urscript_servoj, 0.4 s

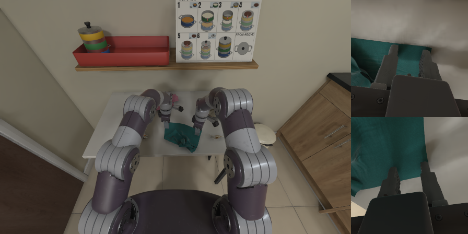R joints -6 34 21 84 -1 40 -58, 502 -143 24, 0 -1 -100, 91 -42 0, 34. L joints -15 50 13 65 0 53 101, 559 55 20, 0 1 -100, 100 -8 0, 34. Torso joints 565. Base. Head 0 48. Camera 23 0 689, 67 0 -75, 0 -100 0
servoj([-0.1093, 0.5964, 0.3653, 1.4709, -0.0130, 0.7067, -1.0141]) # right
rq_move(163) # right
servoj([-0.2661, 0.8741, 0.2208, 1.1286, -0.0072, 0.9190, 1.7569]) # left
rq_move(161) # left
set_torso([0.565])
set_base([0.000, 0.000, 0.0000])
set_head([-0.0012, 0.8380])

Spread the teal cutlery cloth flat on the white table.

servoj([-0.1096, 0.6072, 0.3729, 1.4683, -0.0106, 0.6873, -1.0168]) # right
servoj([-0.2664, 0.8806, 0.2247, 1.1275, -0.0071, 0.9085, 1.7572]) # left
set_base([0.000, 0.000, 0.0001])
